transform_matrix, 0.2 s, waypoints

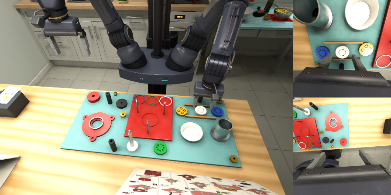R 408 -294 1172, 0 0 -100, 1 -100 0, 110. L 409 242 923, 0 0 -100, -9 -100 0, 65. Base. Camera 912 59 1495, -67 -10 -73, -12 99 -3
right matrix: 1.000 0.012 0.003 0.408 0.012 -1.000 0.003 -0.294 0.003 -0.003 -1.000 1.172; gripper: 0.110
left matrix: 0.996 -0.088 -0.004 0.409 -0.088 -0.996 -0.001 0.242 -0.003 0.001 -1.000 0.923; gripper: 0.065
base: 0.000 0.000 0.000

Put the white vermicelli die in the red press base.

left matrix: 0.994 -0.111 0.005 0.410 -0.111 -0.994 0.003 0.241 0.005 -0.003 -1.000 0.929
